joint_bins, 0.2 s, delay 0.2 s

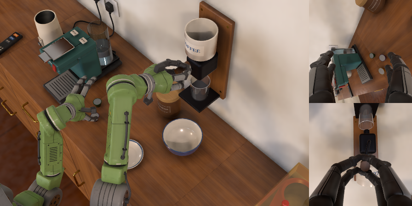R joints -36 69 10 64 117 98 81, 769 120 407, 92 0 -40, 0 100 0, 0, tips 19 -3 145, 18 7 146, -18 0 143, -18 -9 147. L joints 19 7 32 119 127 130 147, 563 389 195, 73 36 -58, -42 -42 -80, 126, tips 18 74 147, 18 -74 147, -18 -74 147, -18 74 147. Torso joints 622. Camera 155 -525 1451, 36 47 -80, 75 -66 -5

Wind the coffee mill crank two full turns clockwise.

132 112 129 140 133 124 128 0 128 128 128 128 128 128 128 128 128 128 128 128 129 129 127 127 129 127 129 255 128 128 128 128 128 128 128 128 128 128 128 128 128
